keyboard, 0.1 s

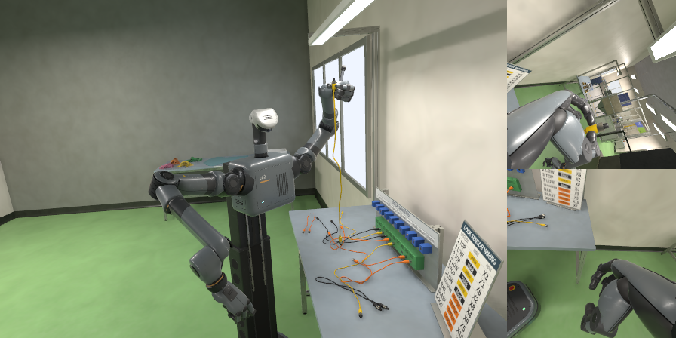R -108 656 881, -10 91 40, 82 31 -49, 12, tips 18 26 107, 26 66 109, 6 44 75, -13 40 67. L 302 -16 1221, -77 -14 -63, -56 -33 76, 2, tips 17 -32 108, 25 -55 109, 6 -45 63, -14 -43 56. Base. Camera 849, -2 22 98, 100 9 0

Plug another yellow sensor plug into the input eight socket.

L> x1 B 0 0 -3.3
